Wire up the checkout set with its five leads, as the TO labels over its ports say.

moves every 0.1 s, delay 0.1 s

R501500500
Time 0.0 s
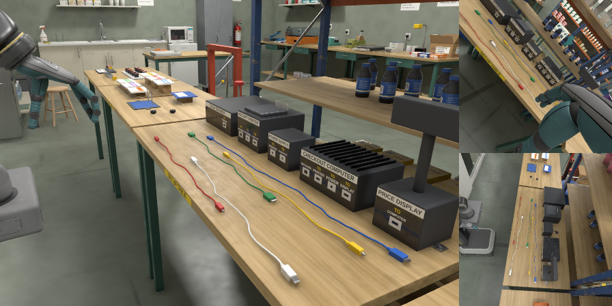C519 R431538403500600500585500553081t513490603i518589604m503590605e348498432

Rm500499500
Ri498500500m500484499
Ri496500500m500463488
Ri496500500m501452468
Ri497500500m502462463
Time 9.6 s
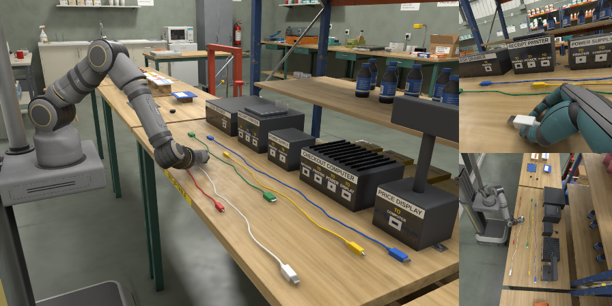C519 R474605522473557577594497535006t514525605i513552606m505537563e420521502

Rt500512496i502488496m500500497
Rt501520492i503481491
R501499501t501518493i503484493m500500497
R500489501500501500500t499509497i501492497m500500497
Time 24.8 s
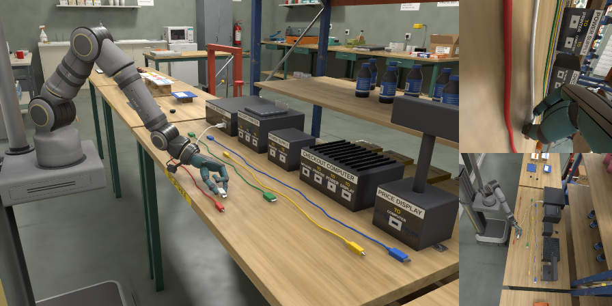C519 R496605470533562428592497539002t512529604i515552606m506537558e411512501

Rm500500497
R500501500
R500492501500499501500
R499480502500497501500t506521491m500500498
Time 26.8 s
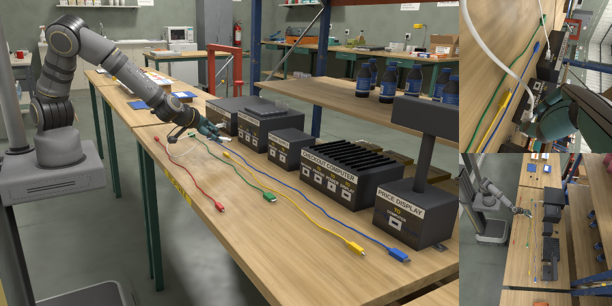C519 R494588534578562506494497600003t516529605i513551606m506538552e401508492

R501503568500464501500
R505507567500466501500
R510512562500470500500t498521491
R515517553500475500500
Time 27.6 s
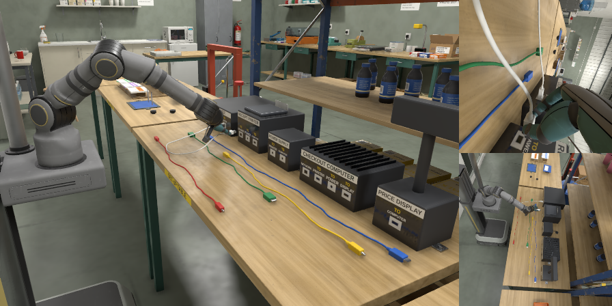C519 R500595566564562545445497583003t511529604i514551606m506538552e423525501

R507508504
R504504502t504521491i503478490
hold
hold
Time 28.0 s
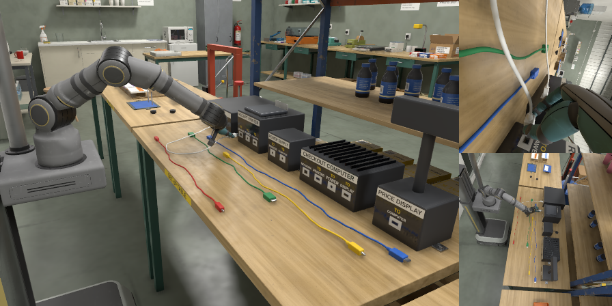C519 R501598568564562546444497583003t511529604i516551606m506538552e424528502

hold
Rt507521491
hold
R500499499502502502500
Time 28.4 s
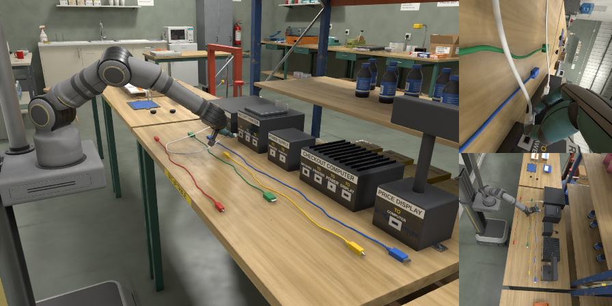C519 R501598568564562545444497583002t510530604i517551606m506538552e424528502

R500499499505504503500
R500499499508507506500t508521491e500505488
R500500499510509507500
R500500499511509507500
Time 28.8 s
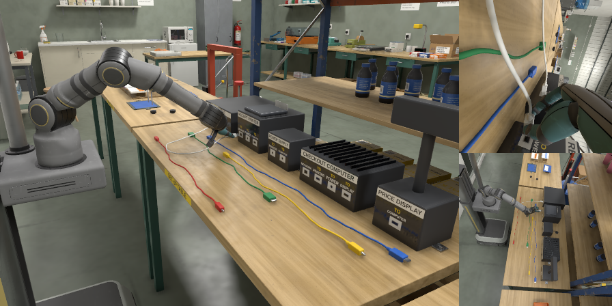C519 R501597567564562546449489585003t512529604i517551606m506538552e424529500

R500500499510508505500
R500500499508506504500
R500500499506505502500
hold
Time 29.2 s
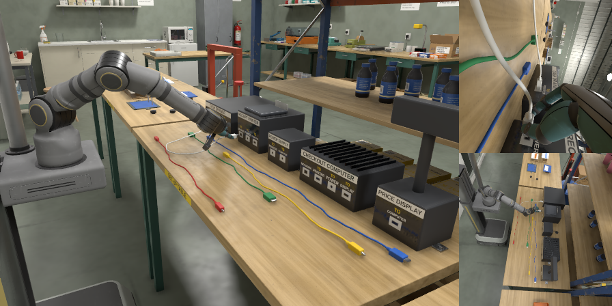C519 R501598567564561547457479587003t514529604i517551606m506538552e424530496

R500500500
hold
hold
Rt506522491
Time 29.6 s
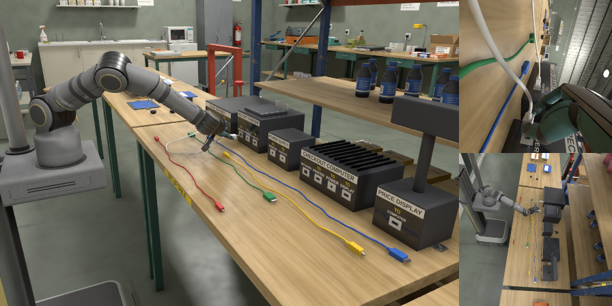C519 R501598567565560547458477588003t514529604i517551606m506538552e424530495

hold
hold
R501499501499497498500
R502499501497495495500
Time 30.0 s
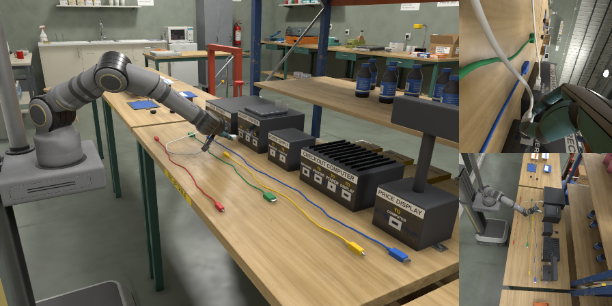C519 R501598567565560547457478588003t518528605i516551606m506538552e424530496

R502499502496494493500t501522491
R502499502495494492500
R502499502496495494500
R502499501497496495500
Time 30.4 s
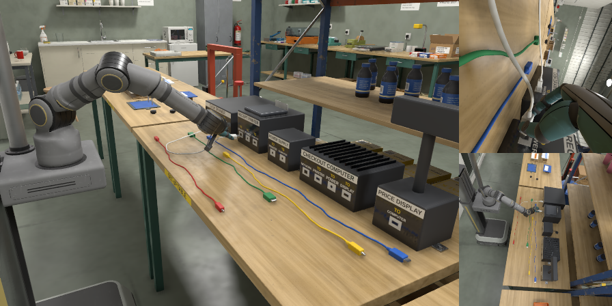C519 R502597568566558548451484586003t518529605i516551606m506538552e425531497

R502500501
R503500501
R504500502
R504499502t500522491
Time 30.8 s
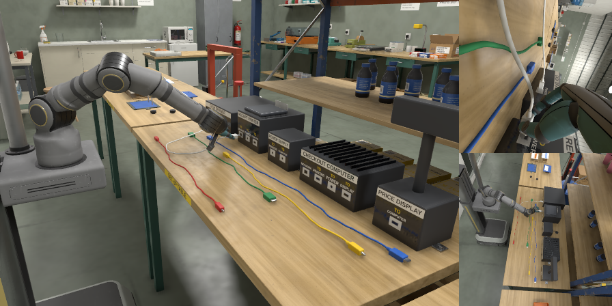C519 R503597568566557549449487585003t518529605i516551606m506538552e425531498

R505499503
R505499503
R506500503
R507500503
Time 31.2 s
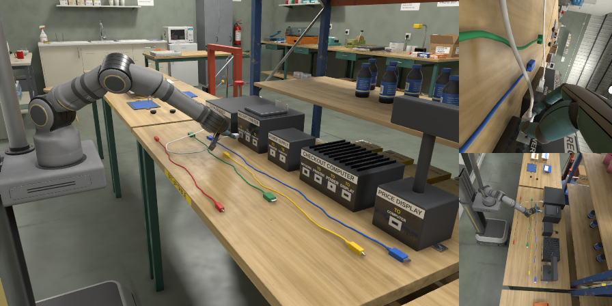C519 R504597569566557549448487585003t518529604i516551606m506538552e426532499

R508501503t499521491
R509500503
Rt497520492i501478490
R508501502
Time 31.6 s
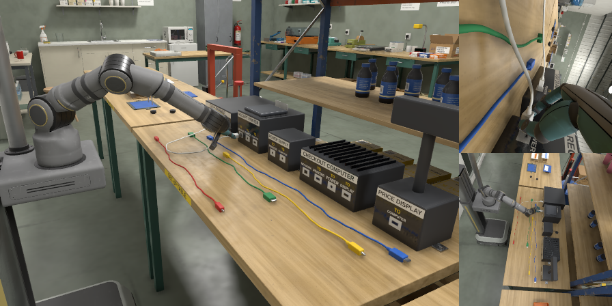C519 R505597570566557549448487585002t520530604i515552606m506538552e427533500

Rt495519493
hold
hold
Rt493519492
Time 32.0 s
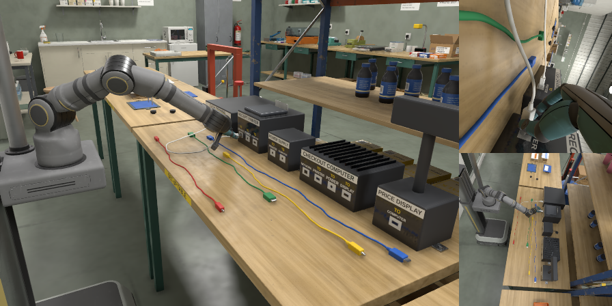C519 R506597570566557549448487585002t521531604i513551605m506538552e427533500

hold
hold
R501499500
R500499500t493519492
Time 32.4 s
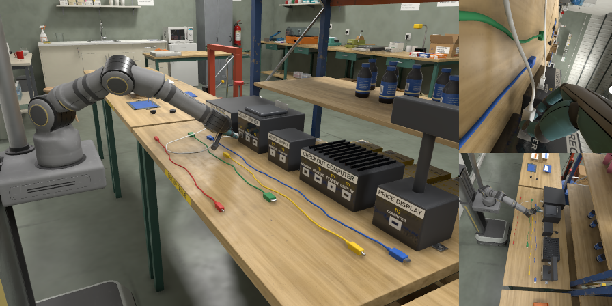C519 R506597570566557549448487585002t519530604i513552605m506538552e427533500

R498499499
R497500499
R496500498
R495500498
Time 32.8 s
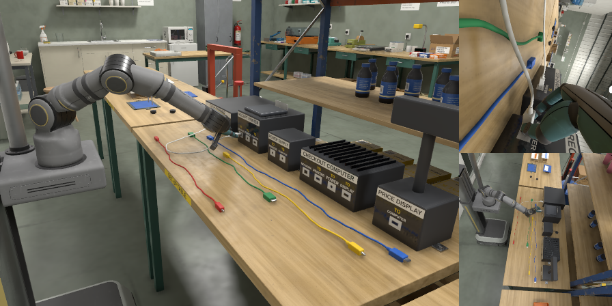C519 R505597569566557549449487585003t513529604i513552605m506538552e426532499

R495500497
Rt503520492i504477490
R497500498
hold
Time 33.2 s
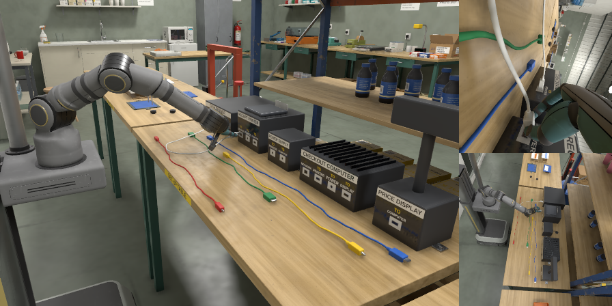C519 R504597569566556549449487585003t509529604i515551605m506538552e426531498

Rt506521492
R500499500
hold
hold
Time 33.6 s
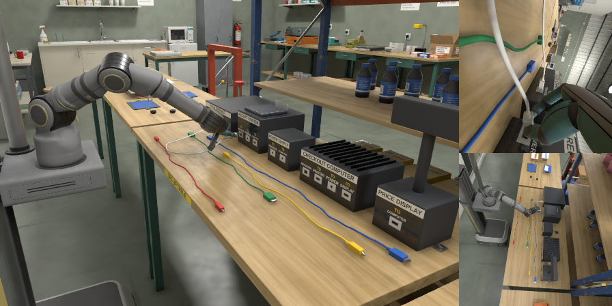C519 R503597569566557549449487585003t509529604i515551605m506538552e426531498

R500499500500501503500
R500499500501503505500t507521492i502479490
R500499500502505509500
R500499500502507511500
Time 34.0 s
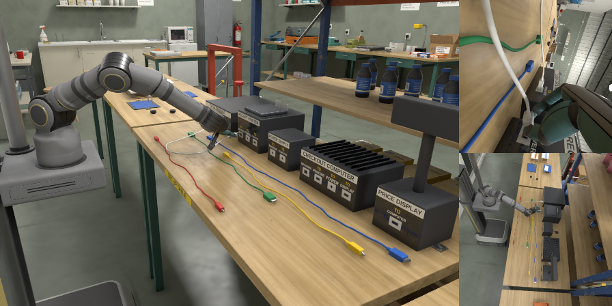C519 R503597569565559548451484586004t512528605i513551605m506538552e425531499

R500499500503508513500
R500499500503508513500
R499500500504507511500
R499500500503506509500
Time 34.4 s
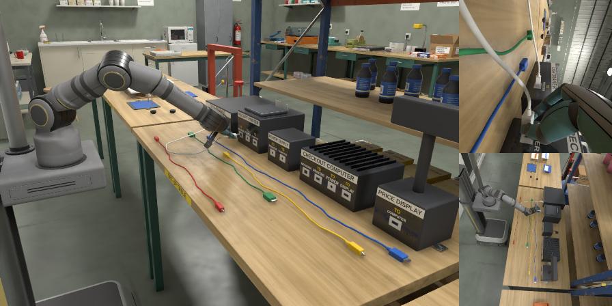C519 R503597569561566545461476589004t514528605i513550605m506538552e425530500

R499500500503505507500
R500500500502503505500
hold
hold
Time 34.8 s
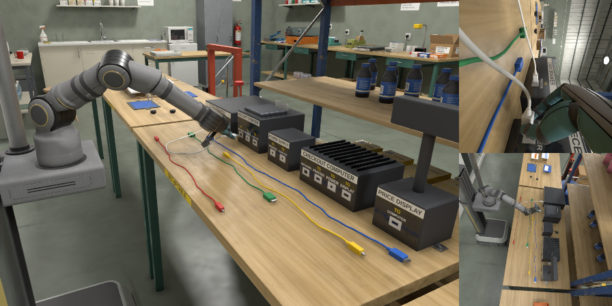C519 R503597569558568544466471590004t514528605i513550605m506538552e425530500

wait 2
R500499500498499499500t501512496i502490496
R500499500495498496500t501500500i500499500
R500499500493496494500t500499500i500501500
R499499500491495491500t500499500
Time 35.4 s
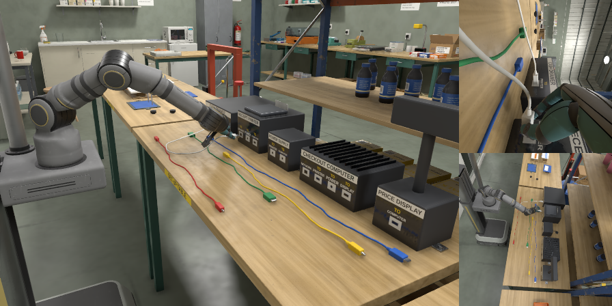C519 R503597569559568543465474590006t515527605i513552605m506538552e425529500

R499499500491494491500
R499499501492495492500
R500500501494496494500
R500500501496497495500
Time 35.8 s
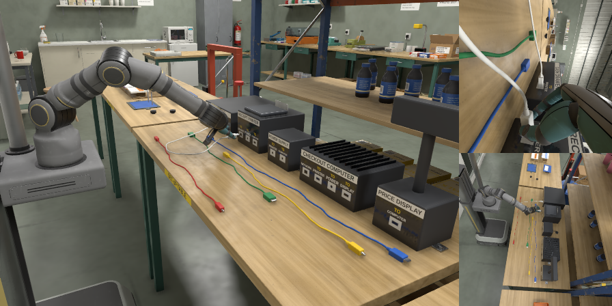C519 R503597569563567541458485589007t515525605i513552605m506538552e424527502

hold
hold
hold
Rt500502499
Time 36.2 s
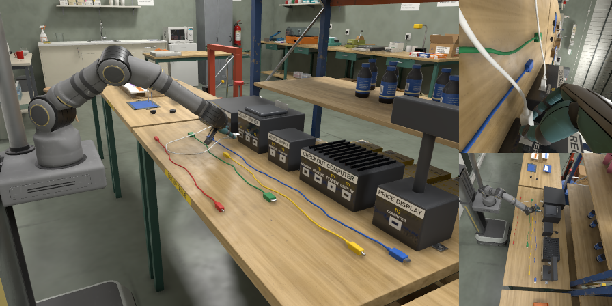C519 R503597569564565540455489589007t515525605i513552605m506538552e424527502

hold
hold
hold
hold
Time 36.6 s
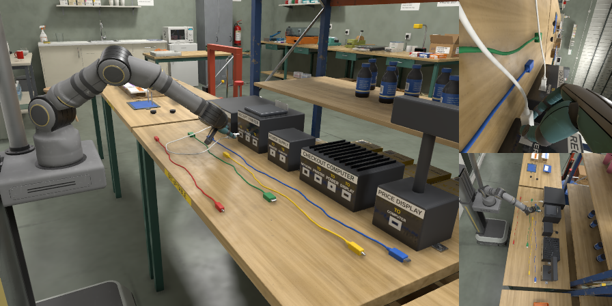C519 R503597569564565540455489589007t515526604i513552605m506538552e424527502

R501499500497498501500i500498499
R502499500494495502500
R503499501492493503500
R503498502491493503500t499506498i501496499m500499510
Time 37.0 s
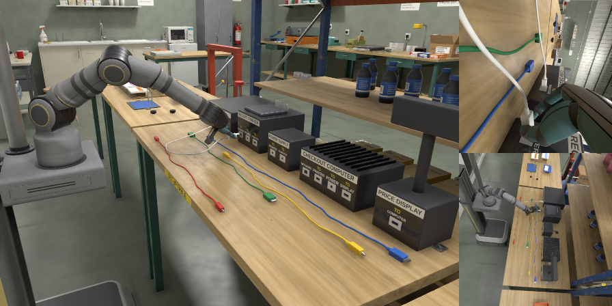C519 R503597569562567540453491588007t514526604i513552605m506538552e424527505

R503499501492494503500t500513496i502489497m500499507
R502498501493495502500t500520493i503482494m500499504
R502499500495496502500t501520492i503481492m500500497
R501499501496497501500t502519493m500500497
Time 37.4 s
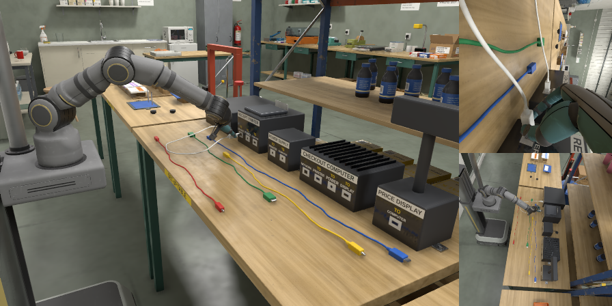C519 R504597569558572538448497585003t513528604i513551605m506537559e425528509

R502500501t502515495i503485494m500500497
R503499502t501513496i502488496m500500497
R504500502t501511497i502491497
R505500502t501508498i501493498
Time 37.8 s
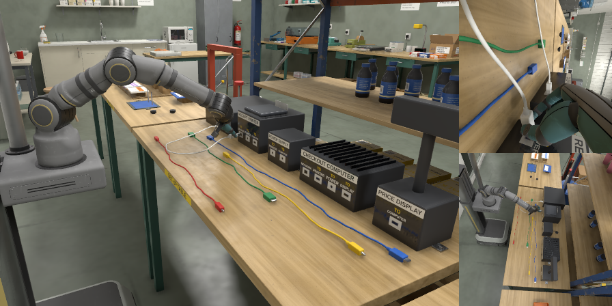C519 R504597570557574537446499584004t514528604i513551605m506537555e426529510

R505500502t501506499i501495499m500501499
R505500502t501504499i500497499
R504499502t501503499i500497499m500500501
R505499502t500502499i500498499m499500503
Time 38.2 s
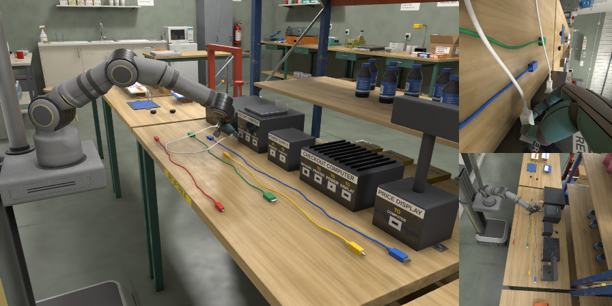C519 R506597570557574537446499584005t514527605i513552605m506538553e427530511

Rm499499504
Rt499504499i500497499
Rt500508498i501493498m500500501
Rt500513496i501487496m500500499
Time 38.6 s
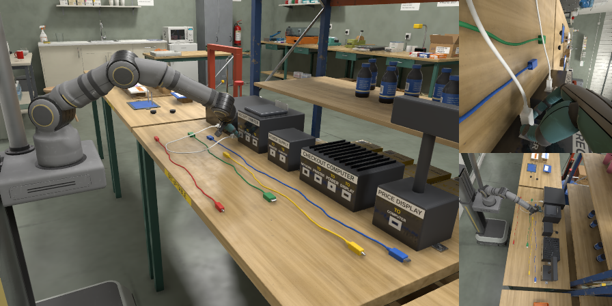C519 R507597571557574537446499584005t515527604i513552605m505536557e427531511

Rt501516494i503483494m500500498
Ri503484495m500500498
Rt501517494i503483493m500501498
R503500501t502525488i504474487
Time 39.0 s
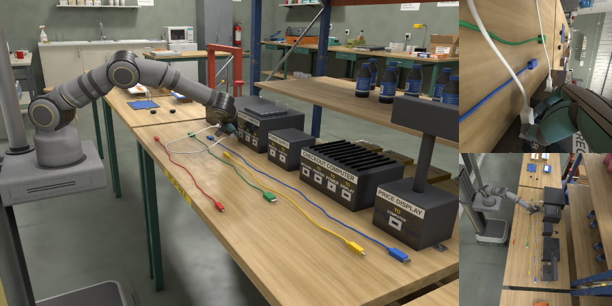C519 R507597571557574537446499584003t515529604i514552605m505537555e427531511

R506500502t503528487i505471485m500501498
R508500503t503529486
R510500504t502528486i506471485
R510500505499503499500
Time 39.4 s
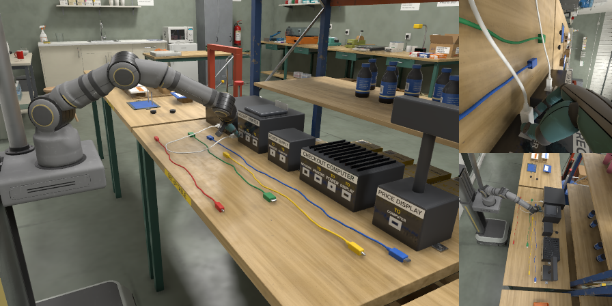C519 R507597571556574537446499584003t516529604i513551605m505538553e428532512

R510501505499505500500e501503502
R508500505499507499500
R508501505500507500500t499526487
R508501504500506499500
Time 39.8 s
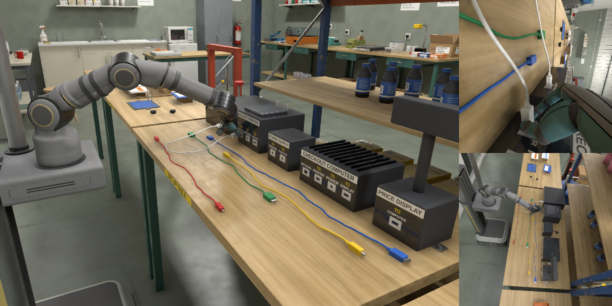C519 R508597572558574534449500586002t518530603i513552605m505538553e428532513

Rt499527486
R507501503
hold
hold
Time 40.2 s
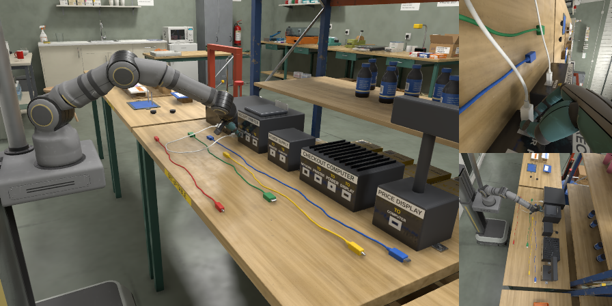C519 R509597572559574532453500588002t519531603i513552605m505538553e427531513

hold
R507501503498500499500
R507501503496499497500
R508502503493499496500
R508502503493499495500
R508502502494500496500
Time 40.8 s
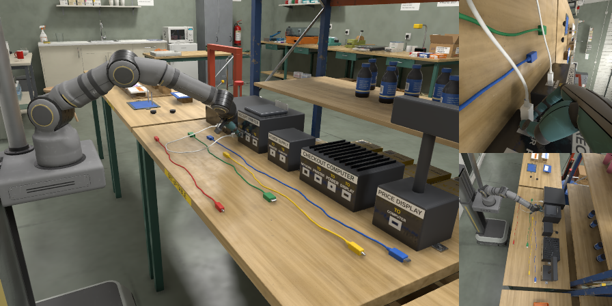C519 R509597572560574529451505587001t520531603i513552605m505538553e427530514

hold
hold
hold
R508501502499500499500
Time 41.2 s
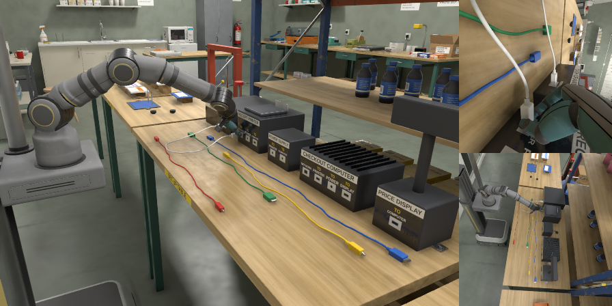C519 R509597572562574527451510587001t521531603i513552605m505538553e426529515

R508500502498500499500
R509500502498500498500
R509500502497500498500
R509503502
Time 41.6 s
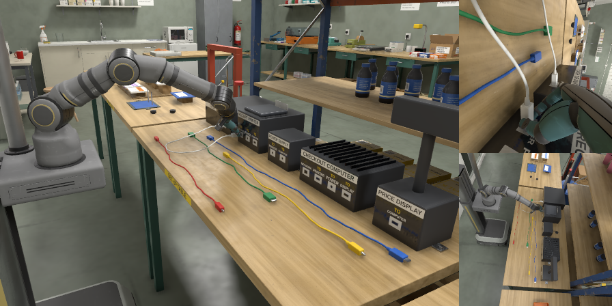C519 R509597573562574526450512586001t521531603i513552605m505538553e426529516

R509505502498500498500
R510506501498500498500
R510507501498500498500
R510505501
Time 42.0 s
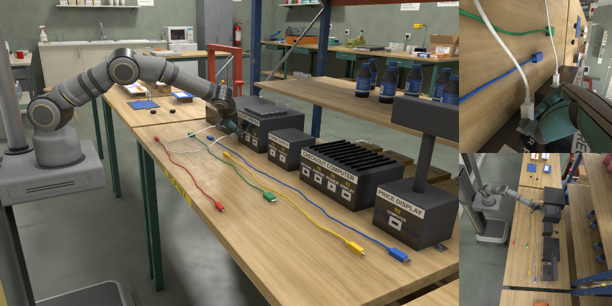C519 R509597573563574525449514585001t521531603i513552605m505538553e426530517

R510503501
hold
hold
R510503503499504498500
R509503504498507498500
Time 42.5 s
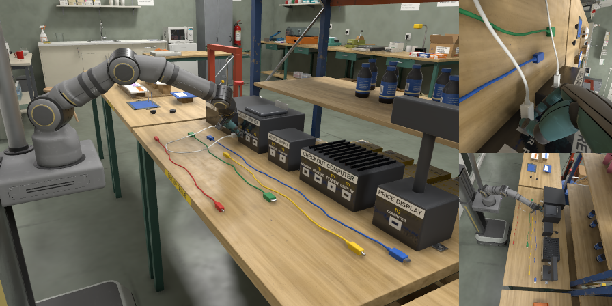C519 R509597573563574525449515585001t521532603i513552605m505538553e426530517

R509503505498509498500
R510503505498507498500
R512503502498499498500
R514503499498491498500
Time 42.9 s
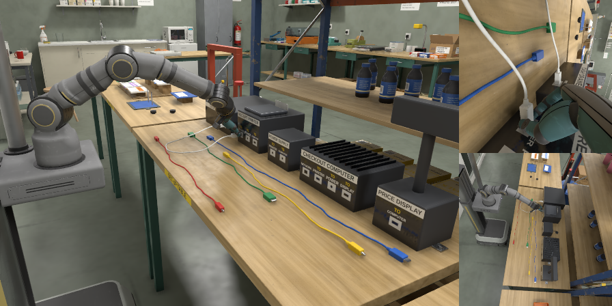C519 R509597573565574520454517587002t521530603i513551605m505538553e425528518

R515503497499487498500
R515503496499489498500
R514503498499496498500
R512503501499504498500
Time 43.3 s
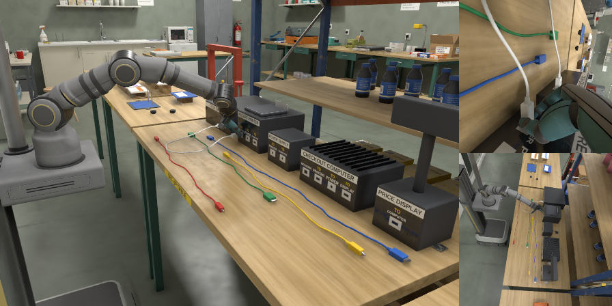C519 R509597573562574527443518580000t522533602i513552605m505538553e427532518

hold
R511503502500506498500
hold
hold
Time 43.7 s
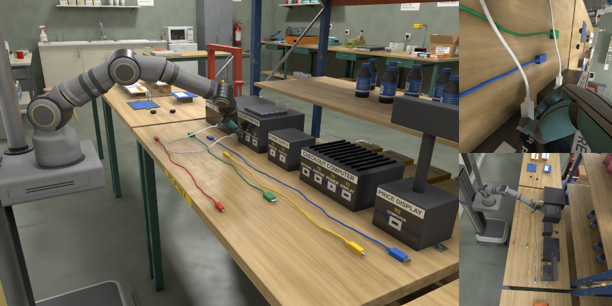C519 R509597573563574524446519582000t522532602i513552605m505538553e427530519

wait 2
R506501501t497513495i503484494
R500500502t500499500i500499500
R499500502i500501500
Rt499499500i499501500
